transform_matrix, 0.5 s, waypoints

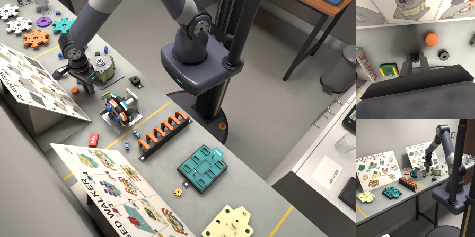R 521 -69 885, 0 0 -100, 36 -93 0, 22. Base. Camera 627 627 1669, -35 -41 -84, -81 58 6
matrix: 0.932 0.362 -0.004 0.521 0.362 -0.932 0.000 -0.069 -0.004 -0.002 -1.000 0.885; gripper: 0.022
base: 0.000 0.000 0.000

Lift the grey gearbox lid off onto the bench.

matrix: 0.932 0.362 0.001 0.520 0.362 -0.932 -0.006 -0.069 -0.001 0.007 -1.000 0.887; gripper: 0.036
